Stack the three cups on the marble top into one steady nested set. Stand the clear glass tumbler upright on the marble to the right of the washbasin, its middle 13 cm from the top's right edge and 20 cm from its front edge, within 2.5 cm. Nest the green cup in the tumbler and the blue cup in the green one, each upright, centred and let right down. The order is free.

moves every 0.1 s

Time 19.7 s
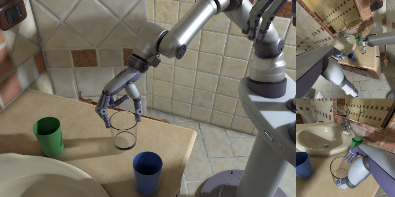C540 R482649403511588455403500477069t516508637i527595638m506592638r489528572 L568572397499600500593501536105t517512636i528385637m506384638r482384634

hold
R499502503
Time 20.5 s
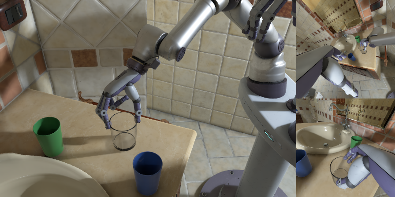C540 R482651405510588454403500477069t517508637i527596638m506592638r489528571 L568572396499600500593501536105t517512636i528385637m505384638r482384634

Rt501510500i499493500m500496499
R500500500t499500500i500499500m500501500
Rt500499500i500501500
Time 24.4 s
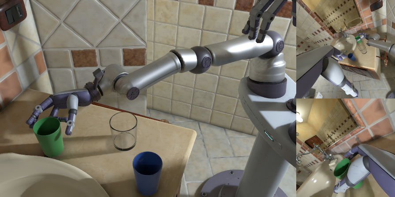C540 R432649398471526408405500530100t517493637i528610638m506610638r489531588 L568572396499600500593501536105t517512636i528385637m505384638r482384634

R498500499
hold
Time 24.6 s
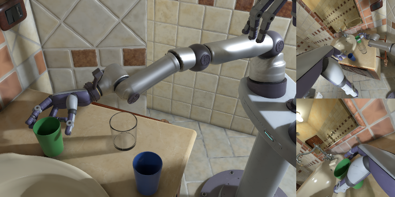C540 R431649398472526408404500529100t517493637i528610638m506610638r489531588 L568572396499600500593501536105t517512636i528385637m506384638r482384634

hold
hold
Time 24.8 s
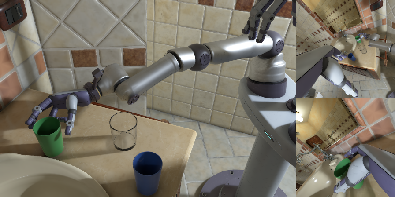C540 R431649398472526408404500529100t517493637i528610638m505610638r489531588 L568572396499600500593501536105t517512636i528385637m506384638r482384634

Rt500502500i500498500m500498500
R500501500t500508500i499493500m500492500
Rt500512500i499489500m500488500
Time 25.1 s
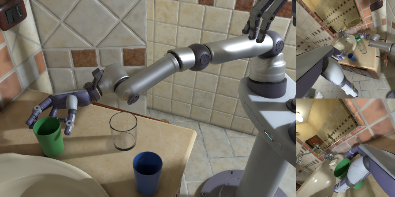C540 R431649398472526408404500529094t517496637i528607638m506607638r489531588 L568572396499600500593501536105t517512636i528385637m506384638r482384634

R500501500t500511500i499489500m500488500
Rt499510500i499489500m500488500
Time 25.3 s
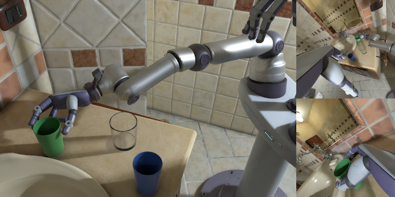C540 R431649398472526408404500529078t517504637i527599638m506598638r489531588 L568572396499600500593501536105t517512636i528385637m505384638r482384634

Rt499511500i499489500m500488500
Rt500510500i499489500m500488500
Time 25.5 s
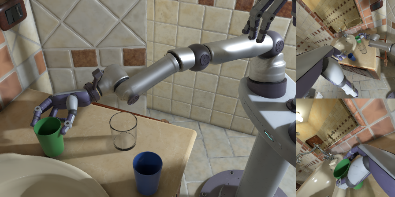C540 R431649398472526408404500529067t516509637i526593638m506592638r489531588 L568572396499600500593501536105t517512636i528385637m506384638r482384634

Rt500499500i500501500m500500499
Rt501504500i500501500m500500499r500500499
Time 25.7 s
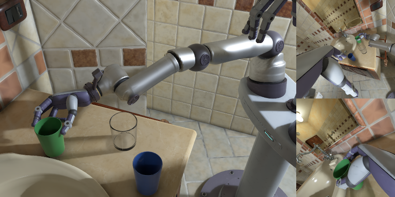C540 R431649398472526408404500529067t516508637i526592638m505590638r489531588 L568572396499600500593501536105t517512636i528385637m506384638r482384634

Rt501510500i500499500m500498499r500498495
Rt500511500i500496500m500496500
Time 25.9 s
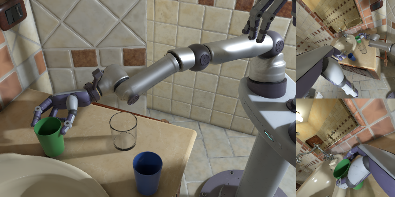C540 R431650398472526408404500529067t517509637i526593638m505592638r489530586 L568572396499600500593501536105t517512636i528385637m505384638r482384634

R500499501i500495499m500494499r500499495
R501492505i500494499m500493499r500499495
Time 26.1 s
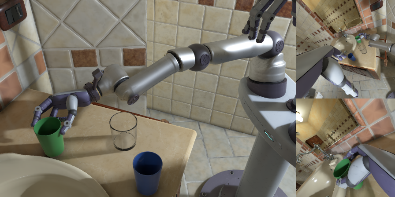C540 R431649398472526408404500529066t516510637i526593638m506592638r489529583 L568572396499600500593501536105t517512636i528385637m506384638r482384634

R504485510r500499495
R507482519500499500500t501510499i500495500r500499495
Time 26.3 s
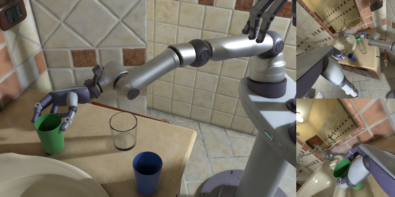C540 R432646400472525407404500529066t516509637i526592638m506591638r489528579 L568572396499600500593501536105t517512636i528385637m505384638r482384634

R508483530501500500500r500499495
R509477532m500495499r500499495
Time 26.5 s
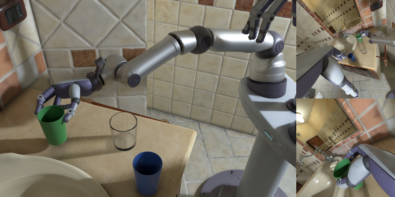C540 R434643406472525407404500528066t517509637i526592638m505591638r489528576 L568572396499600500593501536105t517512636i528385637m506384638r482384634

R509465521r500500495
R509464510501499499500
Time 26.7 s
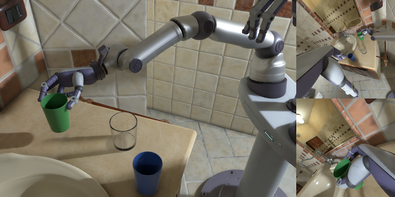C540 R436635411472526407404500529066t517509637i526593638m505591638r489527573 L568572396499600500593501536105t517512636i528385637m505384638r482384634

R511476502501496499500
R513486498500494500500
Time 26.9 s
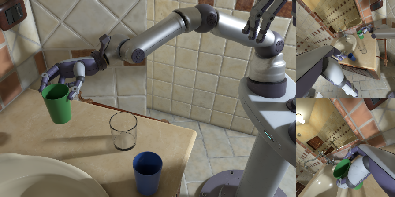C540 R438630412474527407404500527066t517509637i526593638m506591638r489528572 L569572396499600500593501536105t517512636i528385637m505384638r482384634

R514491496499492500500
R520492496499490500500
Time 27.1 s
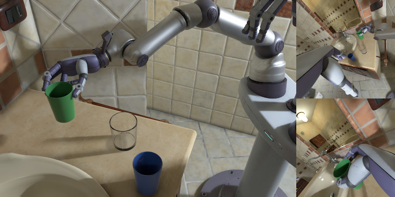C540 R441628411479526406402500522066t517509637i526593638m505591638r489528572 L568572397499600500593501536105t517512636i528385637m505384638r482384634

R532492495500486500500
R540492494500482500500
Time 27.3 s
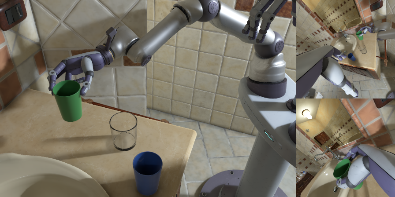C540 R448626410488526404401500512066t517509637i526593638m506591638r489528572 L568572396499600500593501536105t517512636i528385637m505384638r482384634

R542492493500481500500
R543492493499481500500
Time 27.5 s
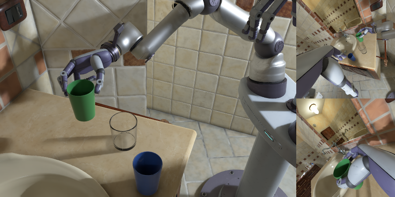C540 R458624408502527404400500498066t517509637i526593638m506591638r489528572 L568572396499600500593501536105t517512636i528385637m506384638r482384634

R542492493499481500500
R540493493500482500500
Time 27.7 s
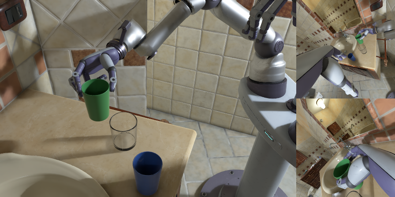C540 R468622406515526405401500485066t517509637i526593638m506591638r489528572 L568572396499600500593501536105t517512636i528385637m505384638r482384634

R538493493500482500500
R529497495500486500500
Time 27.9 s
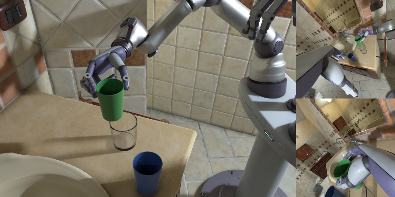C540 R477621404527526407404500472066t517509637i526593638m505591638r489528572 L569572396499600500593501536105t517512636i528385637m505384638r482384634

R517506497500492500500
R508507499
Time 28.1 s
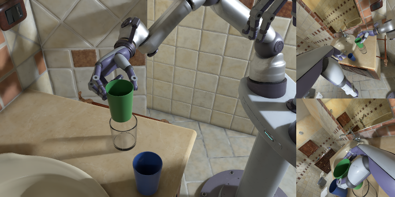C540 R481622404533527409406500466066t517509637i526593638m506591638r489528572 L569572396499600500593501536105t517512636i528385637m505384638r482384634

hold
R500500500
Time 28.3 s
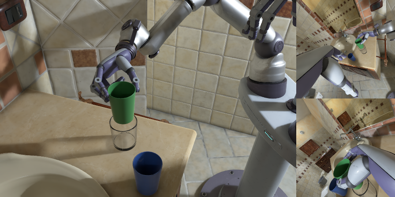C540 R482623404534526410406500465066t517509637i526593638m506591638r489528572 L568572396499600500593501536105t517512636i528385637m506384638r482384634

hold
hold
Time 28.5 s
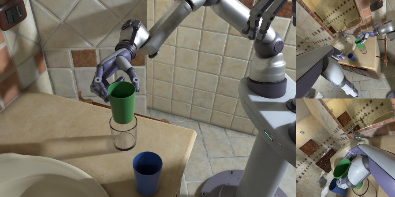C540 R482623404534526410406500465066t517509637i526593638m505591638r489528572 L568572396499600500593501536105t517512636i528385637m506384638r482384634

R500509500
R500521499
